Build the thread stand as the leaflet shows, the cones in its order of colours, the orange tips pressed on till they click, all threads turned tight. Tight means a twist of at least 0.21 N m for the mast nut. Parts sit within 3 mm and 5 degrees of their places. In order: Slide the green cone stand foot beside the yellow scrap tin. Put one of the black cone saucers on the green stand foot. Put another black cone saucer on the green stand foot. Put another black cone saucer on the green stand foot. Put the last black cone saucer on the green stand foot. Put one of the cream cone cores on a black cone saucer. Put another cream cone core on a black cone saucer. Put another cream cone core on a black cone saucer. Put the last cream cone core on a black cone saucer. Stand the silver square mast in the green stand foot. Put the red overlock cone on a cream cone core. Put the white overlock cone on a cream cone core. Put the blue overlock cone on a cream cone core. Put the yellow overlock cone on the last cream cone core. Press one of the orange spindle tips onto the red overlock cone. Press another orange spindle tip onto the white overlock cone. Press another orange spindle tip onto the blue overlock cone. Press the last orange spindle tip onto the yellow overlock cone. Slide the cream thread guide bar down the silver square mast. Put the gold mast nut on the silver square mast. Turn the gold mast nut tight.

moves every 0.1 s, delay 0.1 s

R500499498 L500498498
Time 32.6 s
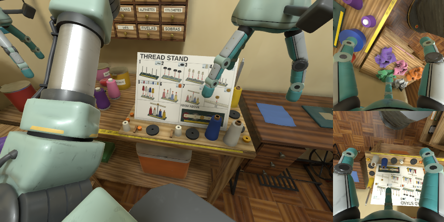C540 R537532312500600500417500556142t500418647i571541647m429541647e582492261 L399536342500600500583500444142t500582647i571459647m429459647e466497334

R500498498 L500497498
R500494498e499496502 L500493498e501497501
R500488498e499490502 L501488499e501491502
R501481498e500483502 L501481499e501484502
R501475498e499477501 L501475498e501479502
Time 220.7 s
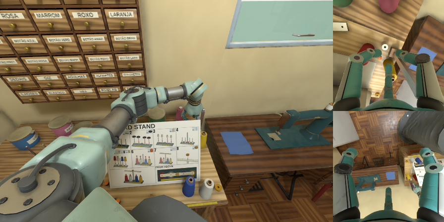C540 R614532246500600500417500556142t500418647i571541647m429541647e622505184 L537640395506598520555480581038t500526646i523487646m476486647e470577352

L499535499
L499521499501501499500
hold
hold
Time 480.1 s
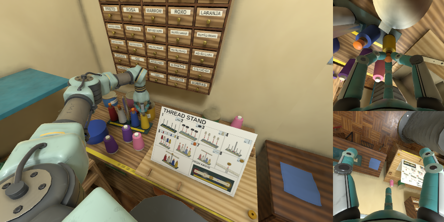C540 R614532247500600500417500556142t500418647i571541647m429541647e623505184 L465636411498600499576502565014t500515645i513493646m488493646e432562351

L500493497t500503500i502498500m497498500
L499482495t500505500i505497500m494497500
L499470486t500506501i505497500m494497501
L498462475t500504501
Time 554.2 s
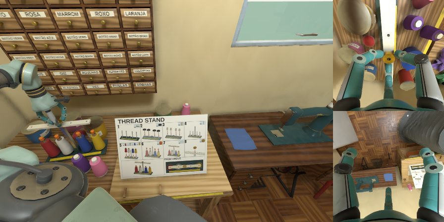C540 R615532247500600500417500556142t500418647i571541647m429541647e623505185 L374612366501600499562499421032t500525646i520489647m479489646e375540297

Lt500501500m498498500
hold
L501498498500496500500
L501497498500488500500e499505501
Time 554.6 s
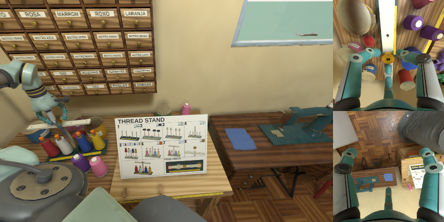C540 R615532247500600500417500556142t500418647i571541647m429541647e623505185 L374612366501600499562499421042t500529646i525486647m475486647e375540297

L501497498499473500500
L501497498499455500500
L500498498499441501500
L500498498500433501500e499506500
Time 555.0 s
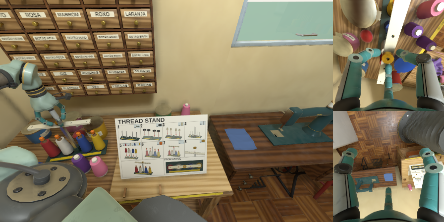C540 R615533247500600500417500556142t500418647i571541647m429541647e623505185 L375612366501600499584498446042t500529646i525486647m475485647e374541297

L500498499500430501500
L500498499500429501500
L500498498499429501500e499508499
L500498498499428501500
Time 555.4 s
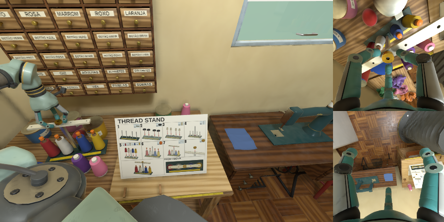C540 R615532247500600500417500556142t500418647i571541647m429541647e623505185 L374612366501600499598499521042t500529646i525486647m475485647e374542296

L501498499500428501500
L501499499500428501500
L501499498500429501500e499507500
L500498498499429501500
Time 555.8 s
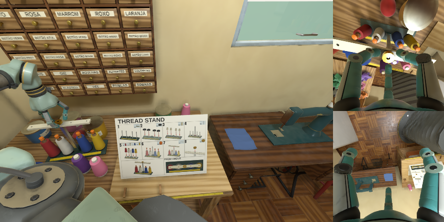C540 R615532247500600500417500556142t500418647i571541647m429541647e623505185 L374612366501600499553500585042t500529646i525486647m475485647e374544296

L500498498499429501500
L500498498499428501500
L500499499500428501500e499509500
L500498499500428501500
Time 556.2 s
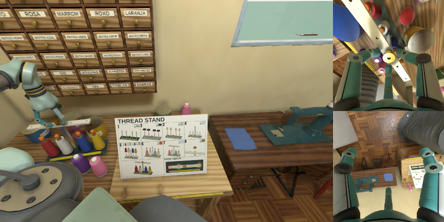C540 R615532247500600500417500556142t500418647i571541647m429541647e623505185 L374612366501600499475502597042t500529646i525486647m475485647e373546296

L501498499500428501500
L501498498499429501500
L501499498499429500500e500508502
L500498498499429501500
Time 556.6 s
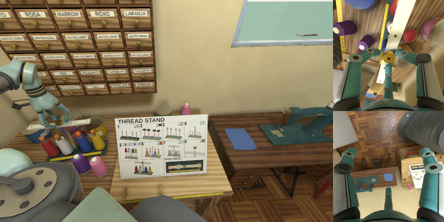C540 R615533247500600500417500556142t500418647i571541647m429541647e623505185 L375612366501600499413501549042t500529646i525486647m475485647e373549296

L500499499500428501500
L500498499499428501500e500509501
L500499499500428501500
L500499498499428501500
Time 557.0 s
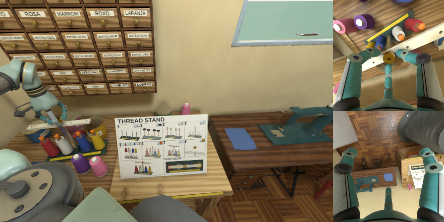C540 R615532247500600500417500556142t500418647i571541647m429541647e623505185 L374612366501600499404501472042t500529646i525486647m475485647e373551296

L500500498499429501500e500511501
L501499498499429501500
L501499499500441500500
L501498499500462500500
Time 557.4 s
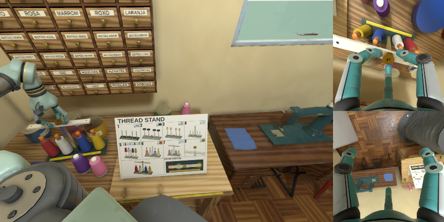C540 R615532247500600500417500556142t500418647i571541647m429541647e623504185 L374612366501600498453499411042t500529646i525486647m475485647e373553296

hold
L500498498500493500500
hold
hold
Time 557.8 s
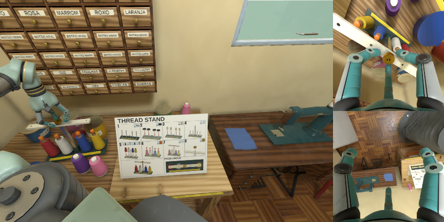C540 R615531247500600500417500556142t500418647i571541647m429541647e623504185 L375611366501600499476499403042t500529646i525486647m475485647e373554296

hold
Lt500496500i496502500m503502500
Lt500495500i495503500m504503500
hold
Lt500495500i495503500m504502500
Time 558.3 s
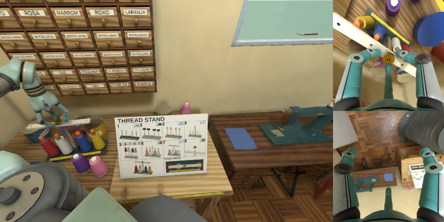C540 R615531247500600500417500556142t500418647i571541647m429541647e623504185 L375611366501600499476499403037t500526646i523487647m477486647e373554296

Lt500495500i495503500m504502500
Li495503500m504502500
Lt500495500i495503499m504502500
Lt500496498i493504496m506504497
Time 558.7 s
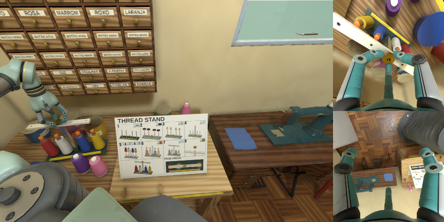C540 R615531247500600500417500556142t500418647i571541647m429541647e623504185 L375611366501600499476499403027t500520647i518490647m480489647e373554296

Lt500485493i479512488m520511489
Lt500475485i468518476m531518477
L500498499500502500500t500472483i466519473m534519474
L500498499501508500500m534519474
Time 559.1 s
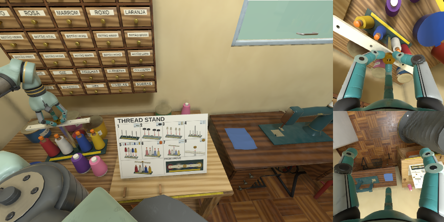C540 R615531247500600500417500556142t500418647i571541647m429541647e623504185 L375612366501600499476499403022t500518646i515492646m481490646e373554296

L500498499501517500500t500474484i468517475
L500498498501528500500m535520473
L500498498500537500500i467516475
L500498498500543500500e500496502
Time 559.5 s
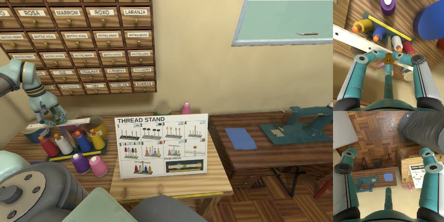C540 R615531247500600500417500556142t500418647i571541647m429541647e623504185 L374612366501600499457500410021t500517645i515493645m482489646e373554296

L500498499500545500500
L501498499501546499500
L501498499501546499500t500475485i467515476m534520474
L501498498501546499500e500497500
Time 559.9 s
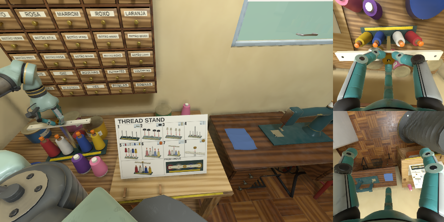C540 R615532247500600500417500556142t500418647i571541647m429541647e623505185 L374613366501600499419500442021t500517645i515493645m481490646e373553296

L500498498500546500500
L500498498500547500500
L500498498500547500500
L501498498501547499500
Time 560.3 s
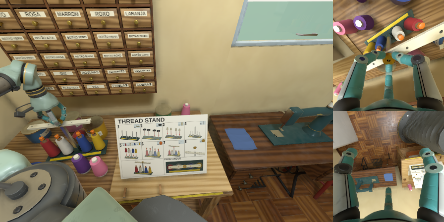C540 R615532247500600500417500556142t500418647i571541647m429541647e623505185 L374613366501600499400501490021t500517645i514492645m481490646e373551296

L501498498501546499500e500498500
L500498498501546499500
L500498499501546500500i468515476
L500498499500547500500
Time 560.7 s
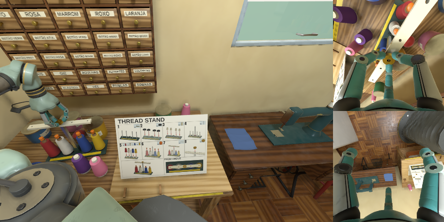C540 R615532247500600500417500556142t500418647i571541647m429541647e623505185 L374613366501600499409502541021t500517645i514492645m480491646e373550296

L501498499500547500500
L501498498500547499500i469515477m537518473
L501498498501546499500e500498500
L500498498501546499500
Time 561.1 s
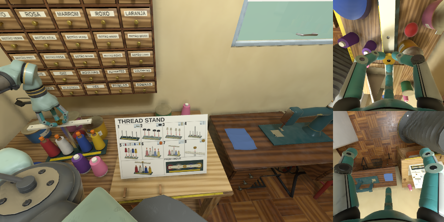C540 R615532247500600500417500556142t500418647i571541647m429541647e623505185 L375613366501600498442502582021t500517645i513491645m480491646e373548296

L500498498501546500500
L500498498501547500500
L501498498501547500500
L501498499501547499500t499478487i472515480m536515475e501497502
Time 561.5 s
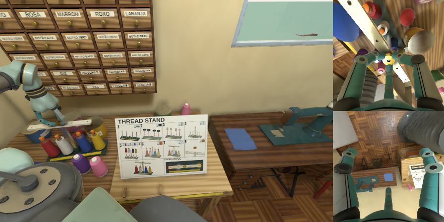C540 R615533247500600500417500556142t500418647i571541647m429541647e623505185 L374613366501600499490501600021t500517645i513491645m479491646e373547296

L501498499500546499500t499484492i479511487m530511482
L500498499500546499500t499483491i478513486m532511481
L500498498500545500500t499480489i476516483m537514475
L500498498501537500500t499477487i474518479m540515471
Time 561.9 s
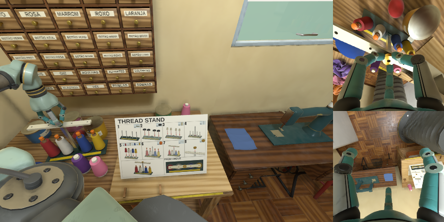C540 R615532247500600500417500556142t500418647i571541647m429541647e623505184 L374613366501600499541501591022t500517645i512489645m478492647e374545296

L500498498500494500500t499476486i473520478m542514469
Lt499476486i475520479m542512471
Lt498476486i475521479m543511471
Lt498476486
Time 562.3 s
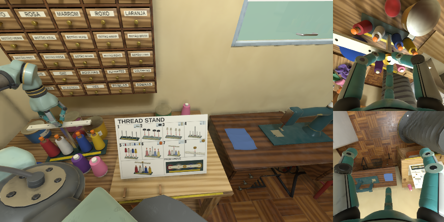C540 R615532247500600500417500556142t500418647i571541647m429541647e623505184 L374613366501600498544501590021t500516645i512491645m479491646e374544297

Lt498477486
L501498498500501500500t498477486i472518478
L501498498500506500500t498477486m541515470
L501498498501510500500t498477486
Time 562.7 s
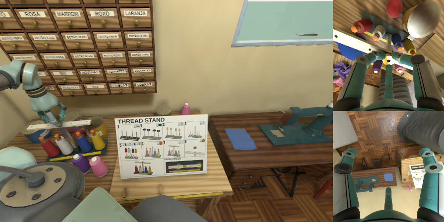C540 R615532247500600500417500556142t500418647i571541647m429541647e623505184 L374613366501600498542501591021t500516645i513491645m479490646e374544297

L500498498501513500500t498477486e500502501
L500498498501513500500t498477486m541514470
L500498498500513500500t498477486i473519478
L500498498500513500500t498477487i474520479m542512470
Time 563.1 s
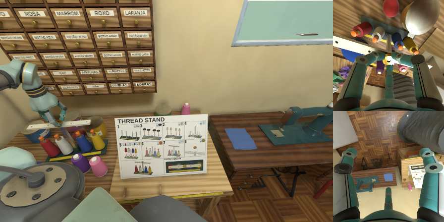C540 R615532247500600500417500556142t500418647i571541647m429541647e623505184 L374612366501600499553500585021t500516645i512490645m478491646e374544296

L501498498500511500500t498477487
L501498498500508500500t498477487
L500498498500500500500t498477487
Lt497477487i475521479m543511469
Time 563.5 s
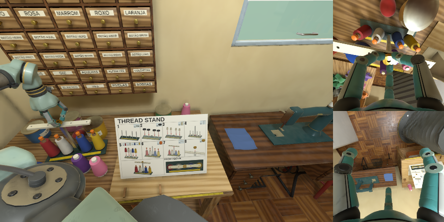C540 R615532247500600500417500556142t500418647i571541647m429541647e623505184 L374612366501600498562501579021t500516645i512490645m478491646e374543297

Lt497478487
Lt497478487
Lt497478487m543511469
Lt498480489i476517482m540513471
Lt499490496i489509494m521505491
Lt500501500i500499500m500500501
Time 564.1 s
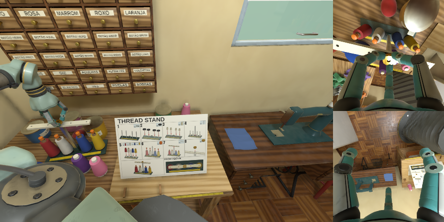C540 R615532247500600500417500556142t500418647i571541647m429541647e623505184 L374612366501600498559501581021t500517645i513491645m479491646e374543297

Lt500502500i501499500m499499500
Lt500503500i502499500m498498500
Lt500503499i503499499m498497499
Lt500509500i511495500m495494499
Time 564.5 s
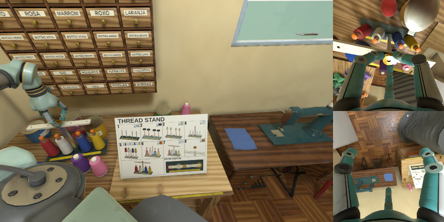C540 R615532247500600500417500556142t500418647i571541647m429541647e623505185 L374612366501600498560501580027t500520645i515489646m476490647e374543297

Lt500510501
Lt500507501i509497501m499497500
Lt500503501
hold
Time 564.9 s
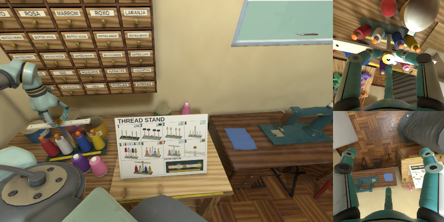C540 R615532247500600500417500556142t500418647i571541647m429541647e623505185 L374612366501600498560501580043t500529646i525485646m472485646e374543297

hold
hold
L500491499
L501482498
L503474496502502501500
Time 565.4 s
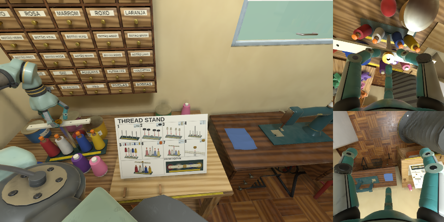C540 R615532247500600500417500556142t500418647i571541647m429541647e623505185 L374611366501600498560501580043t500529646i525485646m473486646e374543297

L507473492503506503500
L513479488506511505500
L518489484508516506500
L521497481510519507500e491498469
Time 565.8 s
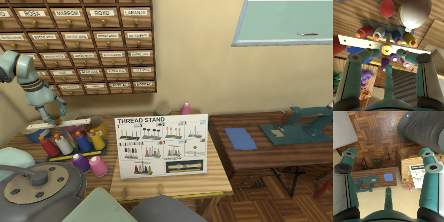C540 R615532247500600500417500556142t500418647i571541647m429541647e623505184 L377604364497600503566500575043t500529646i525485646m474486646e373540293

L523502480510520508500e492500470
L523505480511521509500e493502471
L524506480511521509500
L525507481511521508500
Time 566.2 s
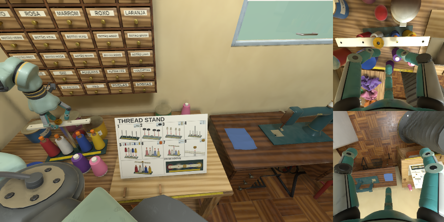C540 R615532247500600500417500556142t500418647i571541647m429541647e623504185 L383605359490598515581499559043t500529646i525485646m474486646e371539284

L527509482510521508500
L533516485509519507500
L541525487508517506500e498510499
L549534492507513505500e499515515
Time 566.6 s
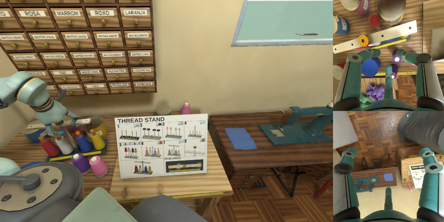C540 R615532247500600500417500556142t500418647i571541647m429541647e623504185 L392609354485595529592502539043t500529646i525485646m474486646e369539276

L554541497506511504500e504519534
L555546501504509503500e507520546
L554549505504508503500
L546552512503507502500
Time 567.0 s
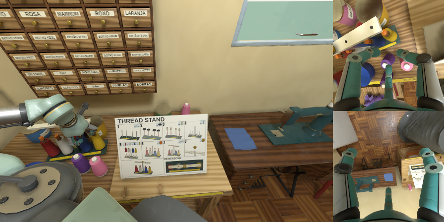C540 R615532247500600500417500556142t500418647i571541647m429541647e623505185 L409623354485592537596505527043t500529646i525485646m474486646e370545284

L536554520503505501500
L522553528502503501500
L510549532
L501540531
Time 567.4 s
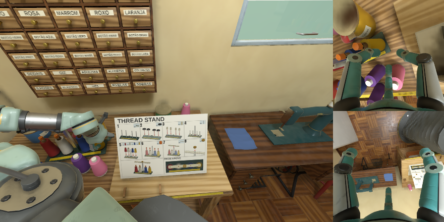C540 R615532247500600500417500556142t500418647i571541647m429541647e622504185 L420640361485590540597506522043t500529646i525485646m474486646e376552303

L497530525
L497518516
L499508508
hold
